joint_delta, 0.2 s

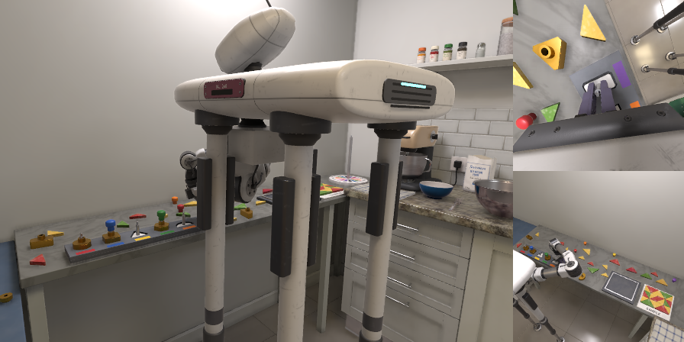R joints 70 106 -91 137 -83 92 -11, 558 -63 913, -6 -25 -97, -97 23 0, 10. Torso joints 621. Base. Camera -514 539 1320, 76 -62 -19, -63 -78 2

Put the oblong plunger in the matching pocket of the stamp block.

R497496490500491496505490 B500500500
